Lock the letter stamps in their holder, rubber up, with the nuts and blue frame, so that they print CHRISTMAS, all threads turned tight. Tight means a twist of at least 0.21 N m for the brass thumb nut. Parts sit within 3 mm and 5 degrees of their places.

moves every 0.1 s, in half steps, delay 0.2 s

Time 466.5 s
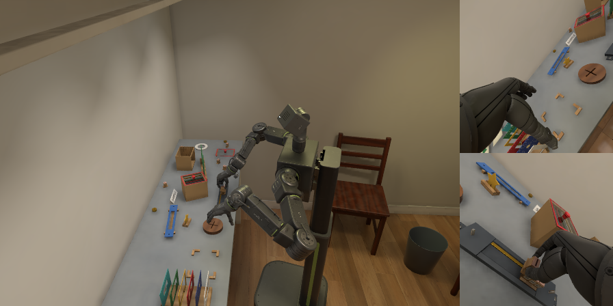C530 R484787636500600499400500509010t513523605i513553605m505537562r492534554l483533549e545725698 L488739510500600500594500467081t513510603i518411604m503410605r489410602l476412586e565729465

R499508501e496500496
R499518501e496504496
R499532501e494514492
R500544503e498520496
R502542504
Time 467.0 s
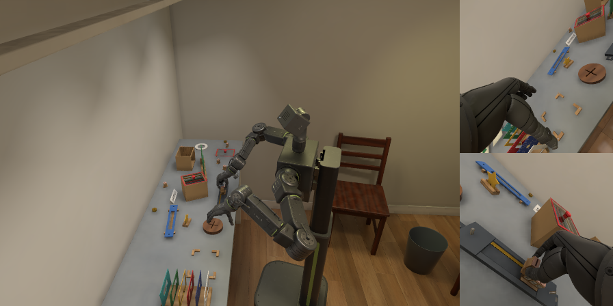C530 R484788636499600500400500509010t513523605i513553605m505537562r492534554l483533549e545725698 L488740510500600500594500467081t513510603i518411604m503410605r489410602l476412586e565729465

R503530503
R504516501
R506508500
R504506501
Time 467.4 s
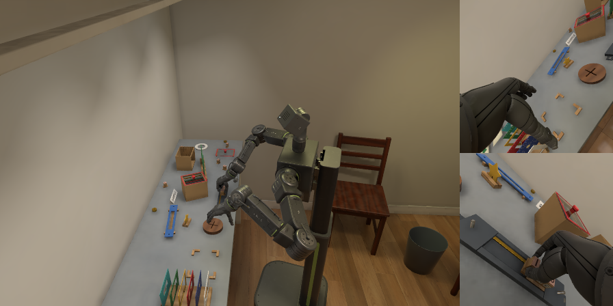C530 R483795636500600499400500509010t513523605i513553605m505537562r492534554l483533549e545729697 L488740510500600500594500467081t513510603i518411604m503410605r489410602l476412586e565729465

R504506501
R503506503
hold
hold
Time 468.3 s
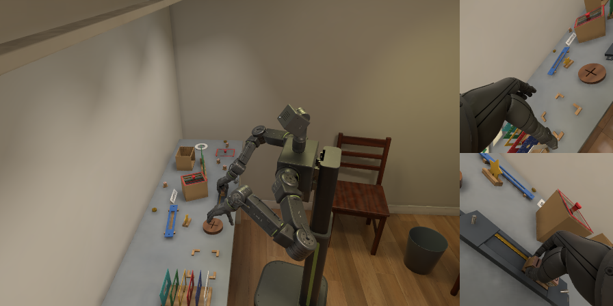C530 R484797636499600499400500509010t513523605i513553605m505537562r492534554l483533549e545730697 L488740510500600500594500467081t513510603i518411604m503410605r489410602l476412586e565729465

R503482500
R503486500
hold
hold
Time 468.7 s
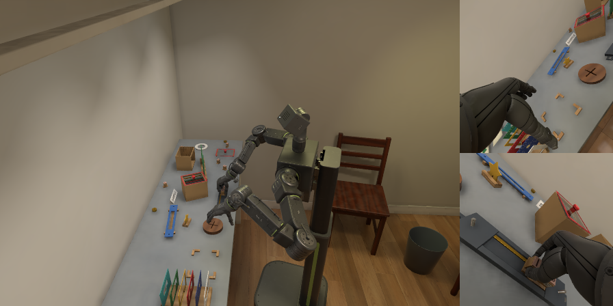C530 R484795636499600500400500509010t512523605i513553605m505537562r492534554l483533549e545729697 L488740510500600500594500467081t513510603i518411604m503410605r489410602l476412586e565729465

hold
hold
R500498503500500492500
R499500501500500486500
R499502501500500486500
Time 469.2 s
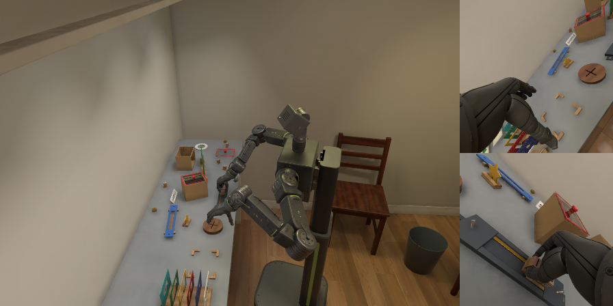C530 R484794636500600499400500509010t512523605i513553605m505537562r492534554l483533549e545728697 L488740510500600500594500467081t513510603i518411604m503410605r489410602l476412586e565729465

R500508500
R501512501
R503514500
R504510501
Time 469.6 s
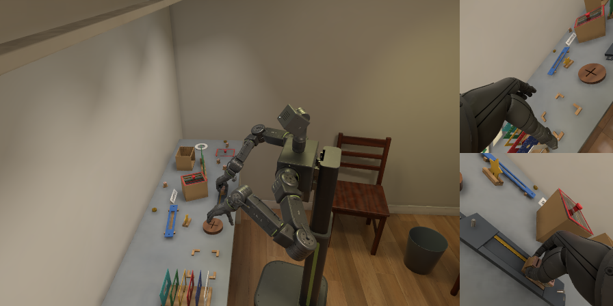C530 R483795636506600499401506509010t512523605i513553605m505537562r492534554l483533549e544727696 L488740510500600500594500467081t513510603i518411604m503410605r489410602l476412586e565729465

R507506501
R506506503
R503506503
hold
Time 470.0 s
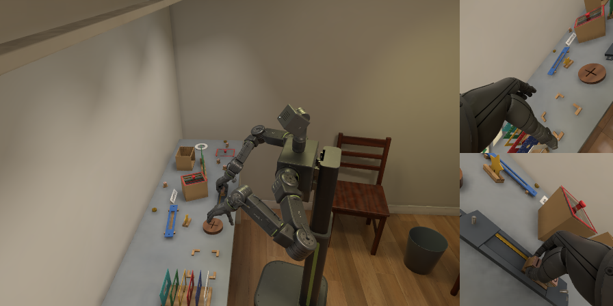C530 R484797636507600499401507509010t512523605i513553605m505537562r492534554l483533549e544729696 L488740510500600500594500467081t513510603i518411604m503410605r489410602l476412586e565729465

R501502501
hold
hold
hold
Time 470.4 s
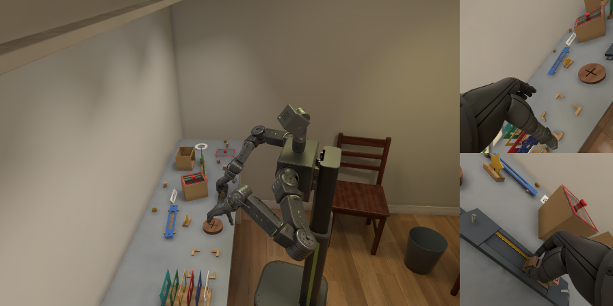C530 R484798636507600499401507509010t512523605i513553605m505537562r492534554l483533549e544729696 L488740510500600500594500467081t513510603i518411604m503410605r489410602l476412586e565729465

R503500503t500501500i500499500
R503502503t501500500i500499500
R501500501t500499500i500501500
R501496501t500498500i500502500
R503480500t500497500i500503500
R503462503t500497500i500504500e500474506
R503436514t500493500i500509500r500500501e509456517
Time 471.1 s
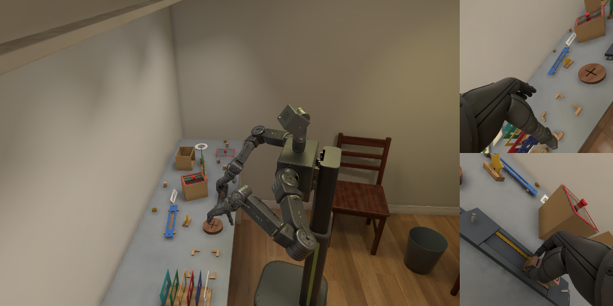C530 R484798636507600499401507509011t513521605i513554606m505537562r492534554l483533549e544729696 L488740510500600500594500467081t513510603i518411604m503410605r489410602l476412586e565729465

R504420531t500489500i500513500l500500501
R506422564t500492500m500500501
R506438595
R507460617
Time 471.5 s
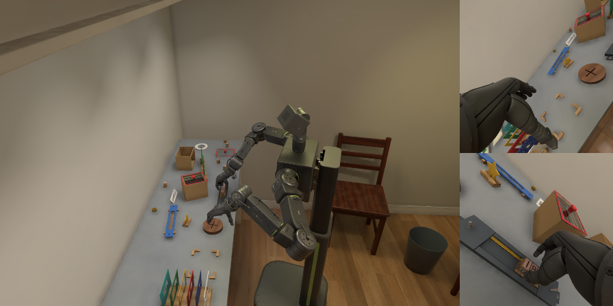C530 R484789638507600499401507509023t513515605i513563606m505537562r492534555l482533549e545724698 L488740510500600500594500467081t513510603i518411604m503410605r489410602l476412586e565729465

R507478629500502500500e580478549
R507490631501512501500e574484541
R509496633500522503500e570488534
R509498633502530504500
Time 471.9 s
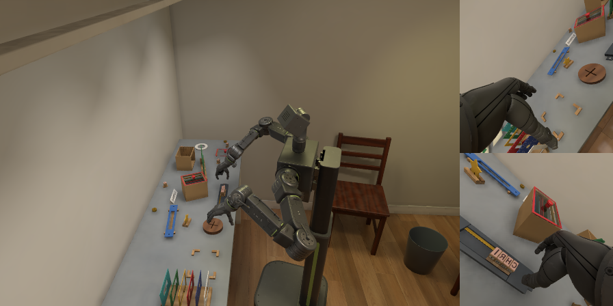C530 R484781655507600499401507509030t513510605i513569606m505537563r492534555l482533550e557718707 L488739510500600500594500467081t513510603i518411604m503410605r489410602l476412586e565729465

R509498633502534504500
R510498634502536504500
R510500634502536504500
R509506633503536506500
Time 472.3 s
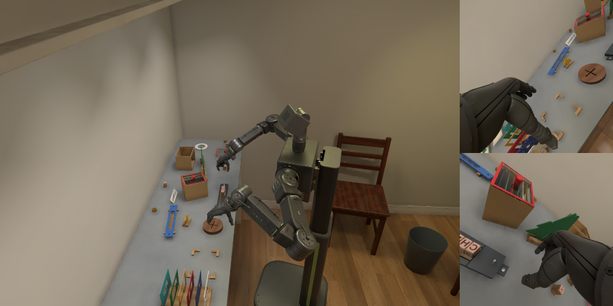C530 R485781677505600499403505524030t513510605i513569606m505537563r492534555l482533550e568717712 L488739510500600500594500467081t513510603i518411604m503410605r489410602l476412586e565729465

R510514629504536504500e528502508
R508528613504534504500
R506540592504530504500
R504546559503522503500
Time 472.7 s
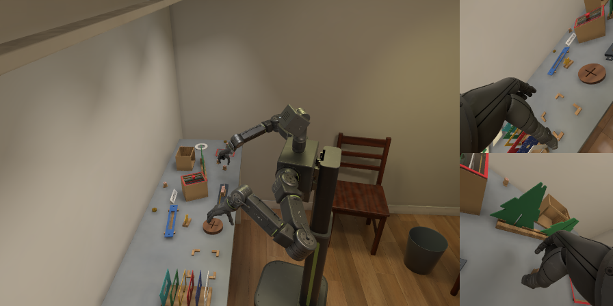C530 R486781697502600498409503541030t513510605i513569606m505537563r492534555l482533550e576718714 L488739510500600500594500467081t513510603i518411604m503410605r489410602l476412586e565729465

R504544531
R503530511501506501500
hold
hold
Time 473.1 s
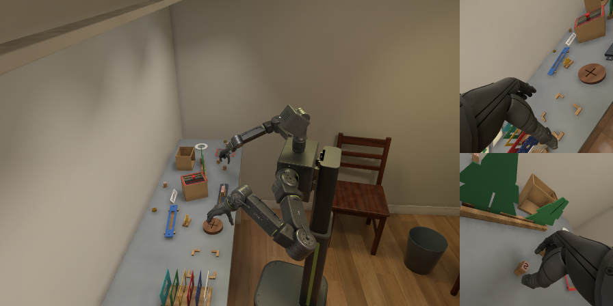C530 R486789712501600500417501555030t513510605i513569606m505537563r492534555l482533550e576720714 L488739510500600500594500467081t513510603i518411604m503410605r489410602l476412586e565729465

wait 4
R501498499
hold
hold
R500500500
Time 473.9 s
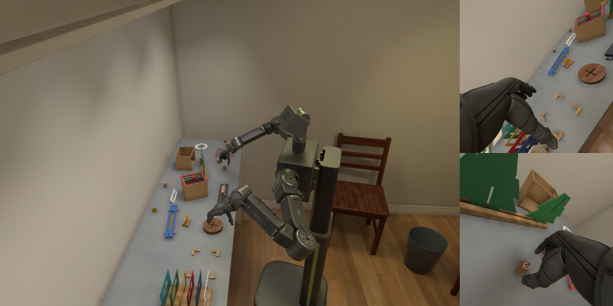C530 R486791712500600500417500556030t513510605i513569606m505537563r492534555l482533550e576721714 L488739510500600500594500467081t513510603i518411604m503410605r489410602l476412586e565730465

R497502503500502500500
hold
hold
hold
R503500500
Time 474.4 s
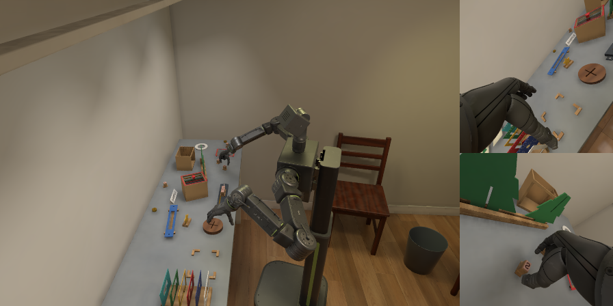C530 R485791712500600500418500557030t513510605i513569606m505537563r492534555l482533550e575721714 L488739510500600500594500467081t513510603i518411604m503410605r489410602l476412586e565729465

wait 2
R500516503500502500500t500505500i500495500
R499530504t500511500i500489500
R500542503t500511500i500488500
R500542503t500506500i500494500r500499500
R501534499t500507498i500493498m500500499
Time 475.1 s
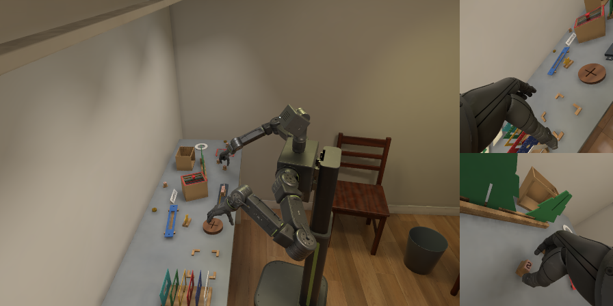C530 R485793713500600500418500557024t513514605i513564606m505537563r492534555l482533550e574722714 L488739510500600500594500467081t513510603i518411604m503410605r489410602l476412586e565730465

R501520499t500503500i500497500m500499500
Rt500503499i500497499
R503502500t501508498i501492498m500500499r500500499l500500499
Rt501516495i502484495m500500497r500500497l500500498
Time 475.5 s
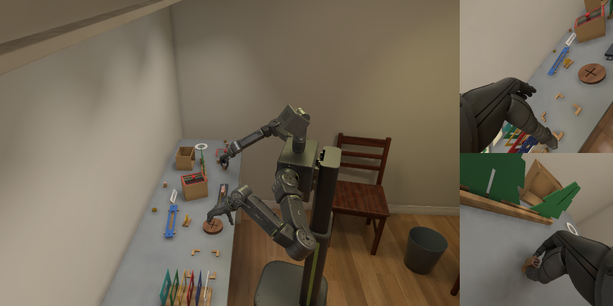C530 R485799713500600500418500558010t513523604i513555605m505537562r492534555l482533550e573725713 L488739510500600500594500467081t513510603i518411604m503410605r489410602l476412586e565730465

Rt501517495i502484495
Rm500500497l501500498
Rt502515495m500500497r500500498l501500498
R503488500t501512496i502488496r500500498
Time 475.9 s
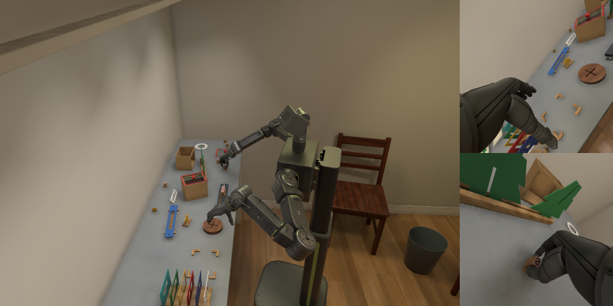C530 R485800713500600500418500558007t513525604i513553605m505536560r492534553l482533548e573725713 L488739510500600500594500467081t513510603i518411604m503410605r489410602l476412586e565730465

R503470500t501510497i502490497m500500497r500500498l500500498
R503444497500494500500t501509498i502491498r500500498l500500498
R504418490499482501500t501508498m500500497r500500498e524464509
R508404474499468501500i501492498r500501498l500501498e536456512
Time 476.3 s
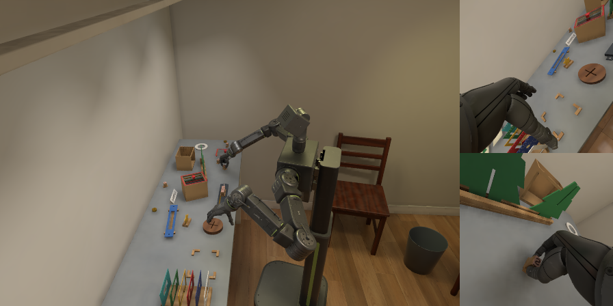C530 R485798713500600500418500558007t513525604i513553605m505536557r492533551l483533546e573725713 L488739510500600500594500467081t513510603i518411604m503410605r489410602l476412586e565730465

R516402454500458500500t501506498i500493498m500501498e537460510
R522412430500454500500t501505499i500495498e537464510
R526424412500452500500t501504499i500496499m500501501r499502500l500501500
R530440399500450500500t500504499m500500502r499501501l500500501
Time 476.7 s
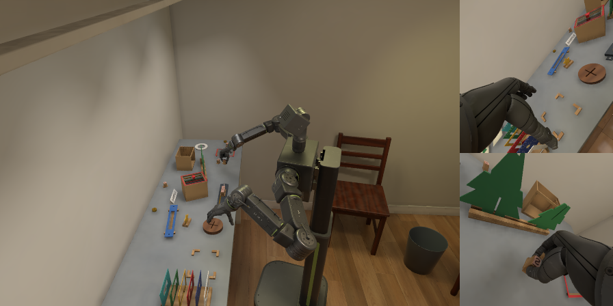C530 R486784709500600500411500545007t513525604i513553605m506537554r492534548l482534544e578719715 L488740510500600500594500467081t513510603i518411604m503410605r489410602l476412586e565729465

R533454390500450500500t501506499i501494499
R534462386499450501500i501493498
R536468385497450500500t500507499r500500499
R537470383499450499500t500506499
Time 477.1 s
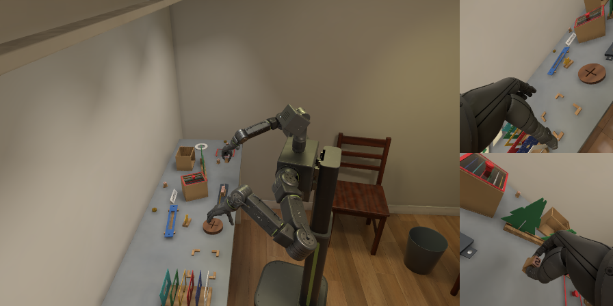C530 R491773694500600501402500519008t513525604i513554605m506537555r491535549l482534544e583715716 L488739510500600500594500467081t513510603i518411604m503410605r489410602l476412586e565729465

R536470382499450499500t500505499i501496499r500501500
R536470382499450499500t500504499i500497499m500500501r500500501l500500501
R536472385497450500500t500503499m500500502r500500502e479484496
R536472385497450500500t500502499i500498499m500500503r500499502l500500502
